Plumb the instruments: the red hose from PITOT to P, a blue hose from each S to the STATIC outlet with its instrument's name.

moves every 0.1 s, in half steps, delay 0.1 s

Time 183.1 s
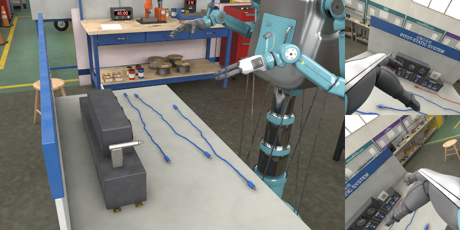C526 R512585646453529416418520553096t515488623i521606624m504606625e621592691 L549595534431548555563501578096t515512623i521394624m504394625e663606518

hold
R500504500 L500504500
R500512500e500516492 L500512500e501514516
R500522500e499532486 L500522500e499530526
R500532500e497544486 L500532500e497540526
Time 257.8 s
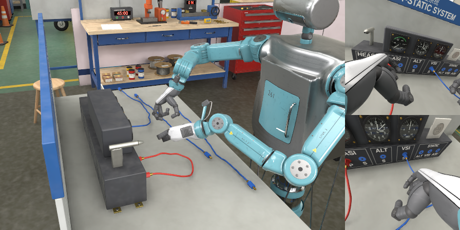C526 R497653544520585452411537528024t517520607i517574607m506544574e534605629 L496650509458557570586500552024t517480606i516426607m506457575e595643447

R553516472503466514500
R555518472501466514500
R555518472501466514500
R555518474501466514500
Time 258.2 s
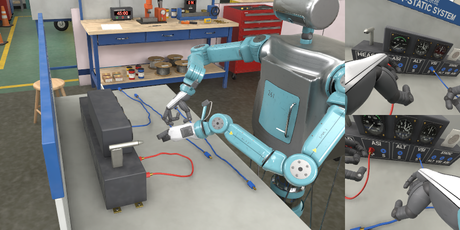C526 R510656537522589460403525503024t517520607i517574607m506544574e535608629 L496650509458557570586500552024t517480606i516426607m506457575e595643447

R553518474499466514500
R553520474497466514500e504512498
R553520474497466514500e502512496
R551522474497468514500
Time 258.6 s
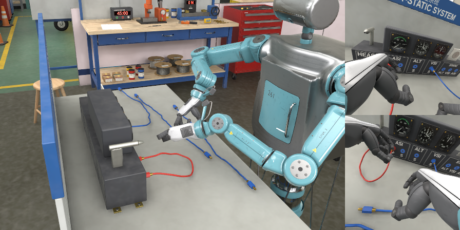C526 R522660532521591465404514478024t517520607i517574607m506544574e535611628 L496650509458557570586500552024t517480606i516426607m506457575e595643447

R545528474495470512500
R533536477494472510500
R521544481494474510500
R513544485496480508500
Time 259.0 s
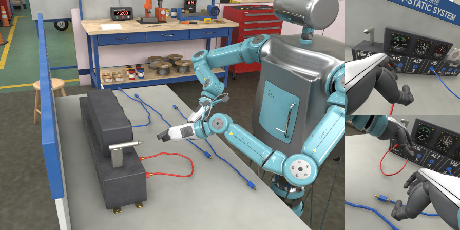C526 R530667527520592466410504457024t517520607i517574607m506544574e537617627 L496650509458557570586500552024t517480606i516426607m506457575e595643447

R508532490498488506500
R504518494498492502500
R500508498
R500502502500500500500
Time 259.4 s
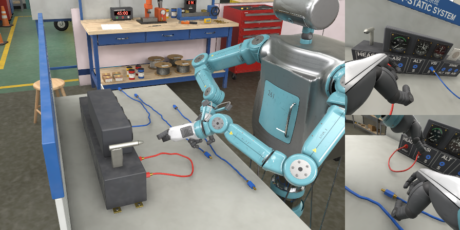C526 R532673524520592467414500448024t517520607i517574607m506544574e538619626 L496650509458557570586500552024t517480606i516426607m506457575e595643447

hold
R500500500
R500504496t500504500i500495500
R504512492 L502500498
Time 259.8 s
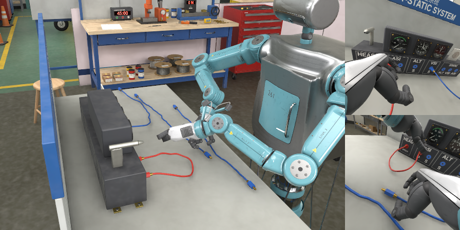C526 R532673525520592467414500449024t517520607i517574607m506544574e538619626 L496650509458557570586500552024t517480606i516426607m506457575e595643447

R508520490 L502500496
R509528486t500503500i500495500 L502500494
R507526488i500495500 L504500492
R504520494t501502500i501495500e500506492 L504500490
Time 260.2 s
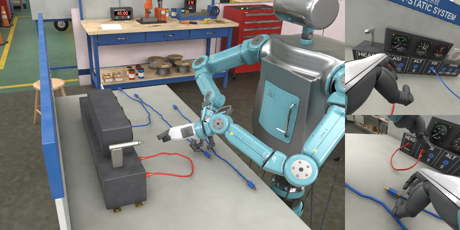C526 R533677522520592467414500449018t517524607i517569607m506544574e538622624 L497650508458557570586500552024t517480606i516426607m506457575e596643446

R500512498t501503500i501495500 L505500488
R500506500i501495500 L505500488
Rt500505499i500495500 L505500486
Rt500505499i500495500 L505500484
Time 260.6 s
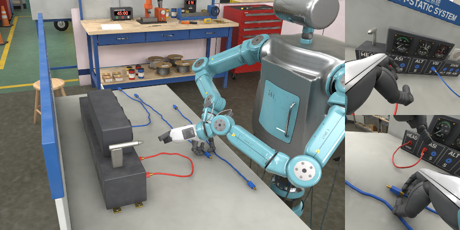C526 R534680522521592467414501449012t518526607i518562608m506543574e538623623 L498650505458557570586500552024t517480606i516426607m506457575e598643444

Rt500505499i500495500 L505500484
Rt500505500i501495500 L505500484
Rt500505500i501495500 L503500484
Rt500505500i501495500 L503500486
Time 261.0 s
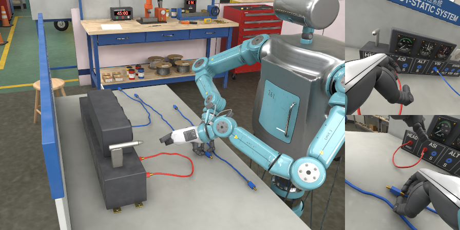C526 R534680522521592467414501449006t518529607i519557608m506543574e538623623 L499650502458557570586500552024t517480606i516426607m506457575e600642441

R498500500t499505500i500495500 L505500486
R498492500500502500500t499505499i500495499 L505500484
R498480500502508498500t499502499i500498499 L505500484
R498466500502514496500t500506497i501495497m500500498 L505500486
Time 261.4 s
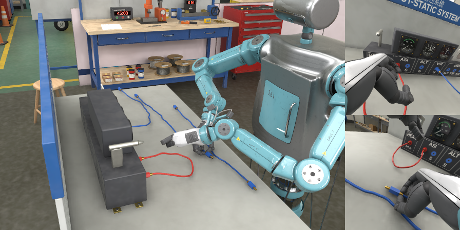C526 R534679522521592467414501449002t518532608i519553609m506543574e538623623 L500650499458557570586500552024t517480606i516426607m506457575e601642439

R494460500504522492500t501507496i502494496m500500497 L507500486
R486462501505528488500t501504498i501496498m500500497 L507500486
R474468501505532486500t501504498i501495498m500500497 L505502486
R460476502503534486500m500500497 L505502484e505492484
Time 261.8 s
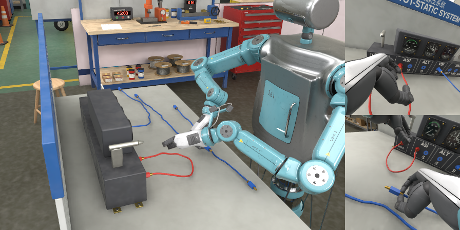C526 R532672522521592466407507463000t518534607i520553608m506543571e536622620 L501650496458557570586500552024t517480606i516426607m506457575e603642437

R450484502503534486500t500504498m500500497 L505500484
R448486500503534486500 L505498486
R446488502503534486500m500500497e485486483 L505500486
R446488504501534486500 L505500486
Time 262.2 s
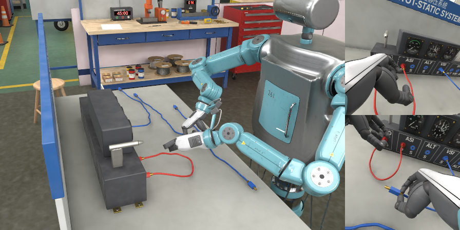C526 R522667522522590463403518487000t517534607i520553609m506544568e533620617 L503650492458557570586500552024t517480606i516426607m506457575e604640434

R446486502499534486500 L505500484
R446488502499534484500m500501498 L505502484
R446488502497534486500 L505500486
R446488504497534486500 L505500486
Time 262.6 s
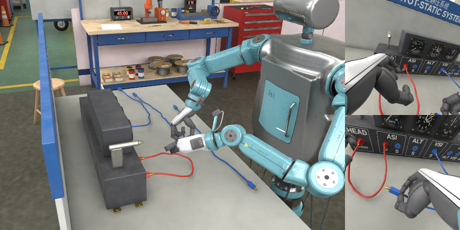C526 R509664522522587457406531515000t517534607i520553609m506544565e530618612 L504650489458557570586500552024t517480606i516426607m506457575e607639431

R448488504497532486500 L505500486
R448488502495532486500 L505500486
R448490502493534486500 L505500484
R448492504493534488500e491492486 L505500484
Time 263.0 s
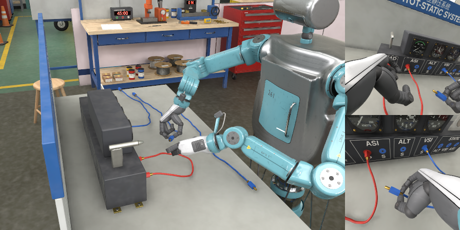C526 R498662523520584449416541536000t517534607i520553609m506545564e529617609 L505650486458557570586500552024t517480606i516426607m506457575e609639429

R454496504493534488500t501505497i501494496 L505500486
R460504506491534488500i500495497m500500499 L505500486
R462508506491534488500i500494496 L507500484
R466512505489534488500i500494497 L507500486
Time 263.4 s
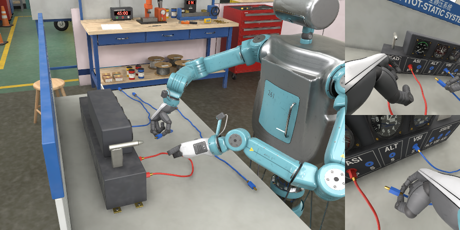C526 R488661524513579440432551552000t518534607i520553608m506545564e528617606 L506650482458557570586500552024t517480606i516426607m506457575e611638427

R468516505490534490500 L505500486
R468516507490534490500 L505500486
R468514507488534491500i501495497m500500501 L505500486
R470514505488534493500 L505500484
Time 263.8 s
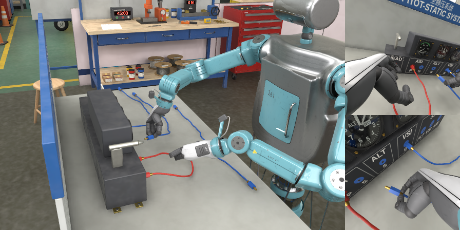C526 R481664525503573432451561563000t517534607i519553608m506545563e529620604 L508650479458557570586500552024t517480606i516426607m506457575e613637424

R470516505488532493500 L505500484
R468514503488530495500 L505500488
R468510499490526494500 L504500490
R468506495494518496500 L504500490
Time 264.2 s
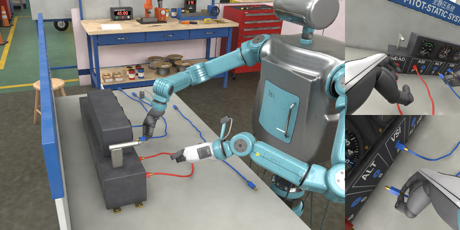C526 R474667525492567426468568566000t517534607i519553608m506544564e529622603 L509650477458557570586500552024t517480606i516426607m506457575e614636423

R472504493498510498500e493492482 L504500492
R480502493 L502500496
R488500497 L500500498
hold
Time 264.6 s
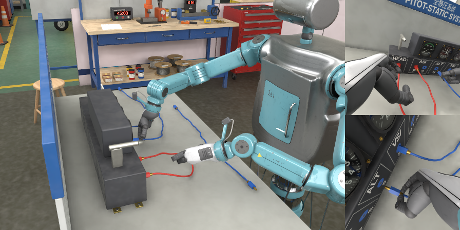C526 R468668524486565425475571566000t517534607i519553608m506544564e528621599 L509650475458557570586500552024t517480606i516426607m506457575e615635422

hold
hold
R496498502
R490498502
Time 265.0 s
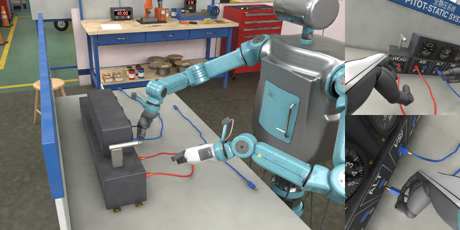C526 R468668524486565426475570566000t517534607i519553608m506544564e528621598 L509650475458557570586500552024t517480606i516426607m506457575e615635422

R486498501
R486498499
R488498497
R490500496
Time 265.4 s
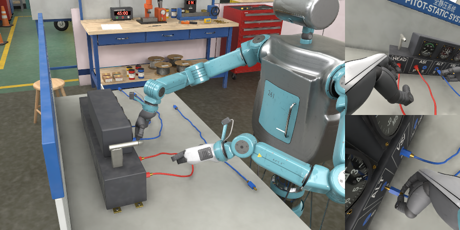C526 R465667524486565425475570566000t517534607i519553608m506544564e527620596 L509650475458557570586500552024t517480606i516426607m506457575e615635422

hold
Ri501494497
Rt501505497
Rt501506497i501493496m500500499
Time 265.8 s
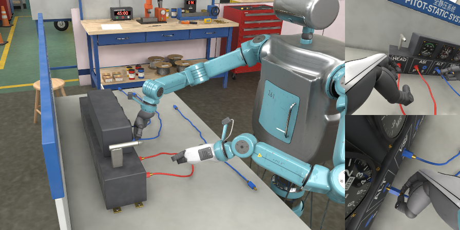C526 R464667524486565426475570566000t517534607i519553608m506544564e527620595 L509650475458557570586500552024t517480606i516426607m506457575e615635422

Rt502508496i502491495
R498496498t502513493i503487492
R496492496t502515491i503485490
R494488494
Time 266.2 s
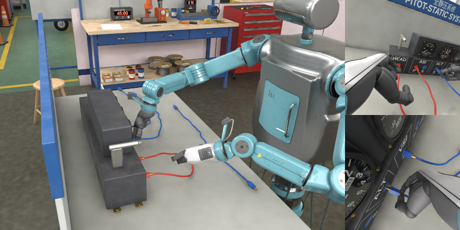C526 R464667524486565426475570567000t517535606i519553608m506544563e527620595 L509650475458557570586500552024t517480606i516426607m506457575e615635422

R492490494t502515492
R488492493
R484492491
R480492491
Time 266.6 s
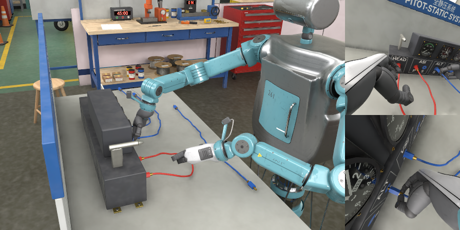C526 R463666523487566426475570567000t517535606i519553608m506544563e527619594 L509650475458557570586500552024t517480606i516426607m506457575e615635422

R476488491
R471486489
R469486489
R472486491
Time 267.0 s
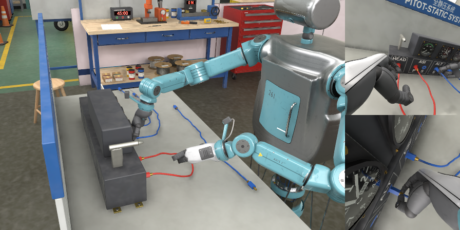C526 R462666523488566426476570567000t517535607i519553608m506544563e526618592 L510650475458557570586500552024t517480606i516426607m506457575e615635422

hold
hold
hold
R484490495
R490494496
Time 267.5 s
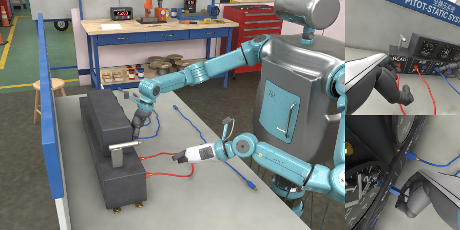C526 R462666523488566426476570567000t517536607i519553608m506544563e526618591 L510649475457557570586500552024t517480606i516426607m506457575e615635422

R496496498
R498498498
R502498498
R502498500
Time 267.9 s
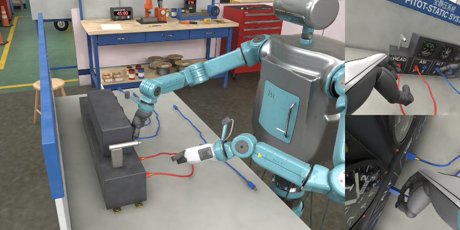C526 R462666523486566426475570567000t517535607i519553608m506544563e526619593 L509650475458557570586500552024t517480606i516426607m506457575e615635422

R504498500
hold
hold
Rm500501500
Rt501508495i501493494m500500502
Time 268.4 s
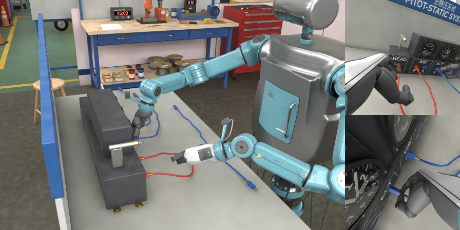C526 R462666523486565426475570566000t518535607i519553608m506544563e527619593 L509650475458557570586500552024t517480606i516426607m506457575e615635422

Rt500495499i499509498m500499507
Rt499487501i498520499m500499509
Rt499485501i498521500m500499505
Rt499487502m500500502
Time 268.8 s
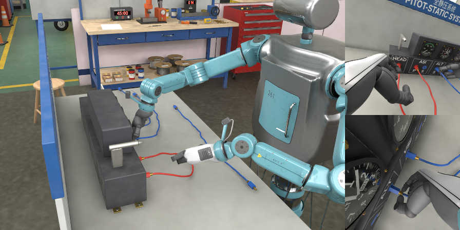C526 R463666522486565425475570566011t517528607i518565607m506544570e527619593 L509650475458557570586500552024t517480606i516426607m506457575e615635422

Rt499494500i499505500m500500503
hold
Rt500500499m500500503
R502498504t500500499
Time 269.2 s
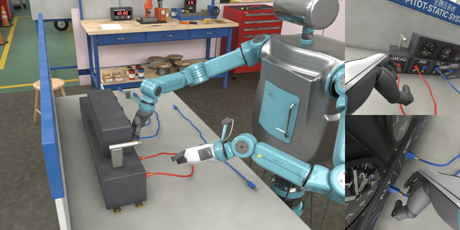C526 R463666523486565426475570566024t516520607i516575608m506543573e527619593 L509650475458557570586500552024t517480606i516426607m506457575e615635422

R504494508500498500500
R509488514500496500500
R515480521502494500500
R527468525504488502500
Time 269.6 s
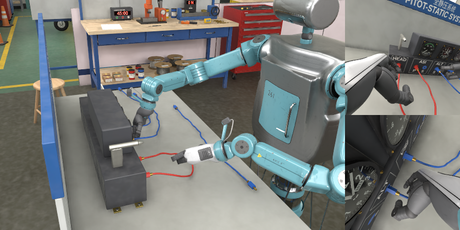C526 R464664525488566425473570566024t517520606i516574607m506543574e527619596 L509650475458557570586500552024t517480606i516426607m506457575e615635422

R537462526506482504500e502484548
R553464514510474506500e502484542
R566472493510470508500e501490528
R577482475512466507500
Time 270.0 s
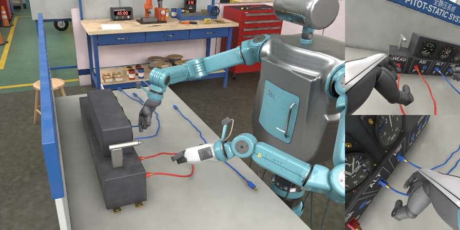C526 R474657529496570428461565565024t516520606i516574607m506543574e527616605 L509650475458557570586500552024t517480606i516426607m506457575e615635422

R581488466512464507500
R584490460512464507500
R586492458510466510500
R584492458509466512500
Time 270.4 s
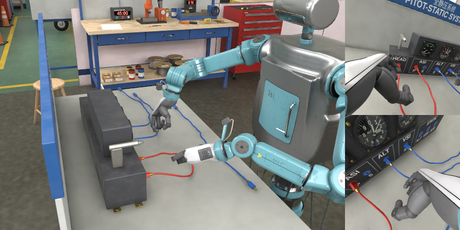C526 R494654520510577436439555557024t516520606i516574607m506543574e527617605 L509650475458557570586500552024t517480606i516426607m506457575e615635422

R584492460508464510500
R584492460509464512500
R586492460509464512500e493496468
R584496458507464512500e494496462
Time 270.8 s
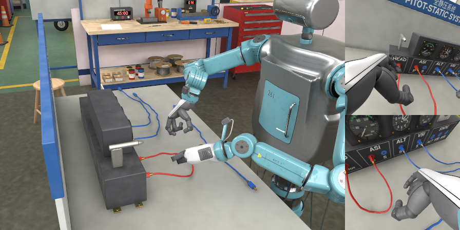C526 R513653512518582445421546541024t516520606i516574607m506543574e526617599 L509650475458557570586500552024t517480606i516426607m506457575e615635422

R582502456507466512500e496502456
R582510454505466514500
R582514452503464514500
R580518452503464514500
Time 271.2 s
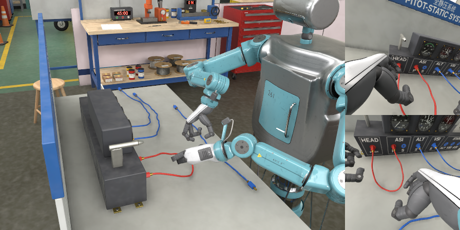C526 R528654504522585453410537524024t516520606i516574607m506543574e526618592 L509650475458557570586500552024t517480606i516426607m506457575e615635422

R580518452503466514500
R582518452503466514500e509508442
R582520452501466514500e511506441
R580520452499464514500e516508443
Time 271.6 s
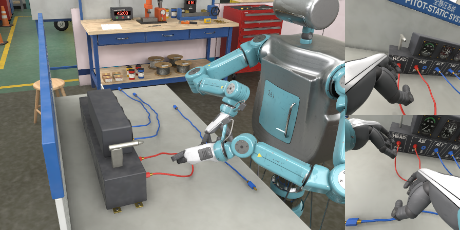C526 R548659493524589461403525497024t516520606i516574607m506543574e528621576 L509650475458557570586500552024t517480606i516426607m506457575e615635422

R578520455499464514500e518510443
R568526457497468514500e518510451
R556532461497472512500
R539540470498478508500
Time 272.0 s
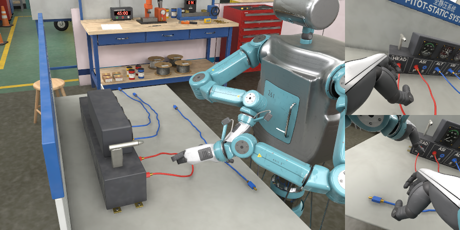C526 R562663485524591466404516476024t516520606i516574607m506543574e531622567 L509650475458557570586500552024t517480606i516426607m506457575e615635422

R521546477498482506500
R509538486498486504500
R504526492498492502500
R502512496
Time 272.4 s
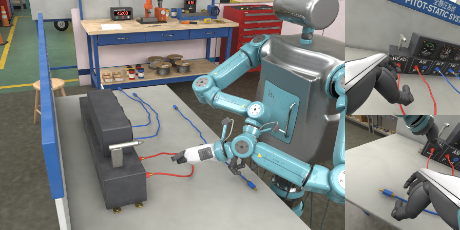C526 R566672480524592468407511464024t516520606i516574607m506543574e535626564 L509650475458557570586500552024t517480606i516426607m506457575e615635422

R500504498
hold
hold
R502508494500498500500t500502500i500497500
R503516488500496502500t500504500i500495500e504500492
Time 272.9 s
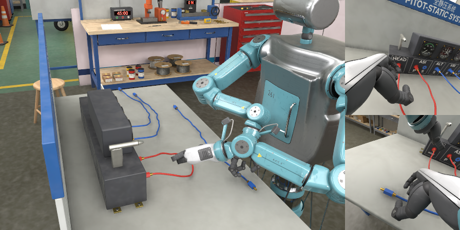C526 R566673479524592468408511463024t516520606i516574607m506543574e535626564 L509650475458557570586500552024t517480606i516426607m506457575e615635422

R507524482500494500500e507502488
R507526480500494500500i500495500e509506488
R505524488t501503500i501495500e508508494
R502518494498498500500i501495500
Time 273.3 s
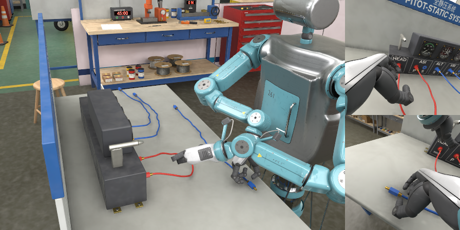C526 R567678476525592469409511460017t516524606i517569608m506543574e537627562 L509650475458557570586500552024t517480606i516426607m506457575e615635422

Rt501502500i501495500
R502504500500500500500t500503500i500495500
R502502502t500503500
Rt500504500i500496501
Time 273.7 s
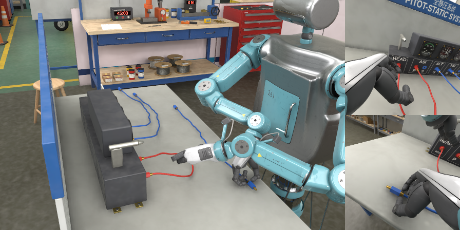C526 R567680475525591468409510459011t517527606i518562607m506543574e537628562 L509650475458557570586500552024t517480606i516426607m506457575e615635422

Rt500504500i500496501
R500502500t500504500i500496501
Rt500504500i500495500
Rt500504500i500495500
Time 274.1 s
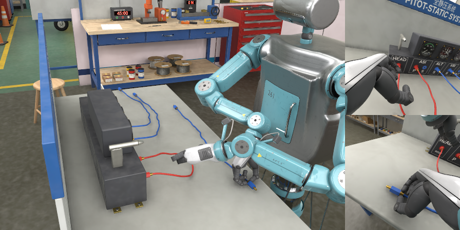C526 R567680476525592468409510459004t517532607i518558608m506543574e537628562 L509650475458557570586500552024t517480606i516426607m506457575e615635422

R500496502i500495500
R496490506500502498500t500499499i500499500
R481484521502506498500t501501498i501498498m500500499
R466484538502510496500t501503497i501497497m500500497
